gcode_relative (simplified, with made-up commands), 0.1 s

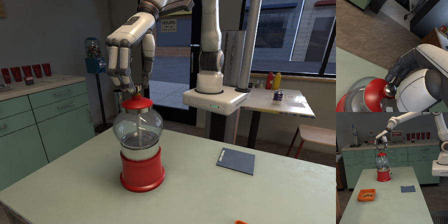R 688 101 328, 0 -1 -100, 100 4 -1, 38, tips 21 37 176, 34 96 178, 9 96 178, -14 57 93, -30 56 84. Base. Camera 1019 505 450, -70 -61 -38, -65 76 -1

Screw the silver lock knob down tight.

G91 G1 X0.4 Y-0.7 Z-0.1 A0.0 B0.0 C5.0 S37.8
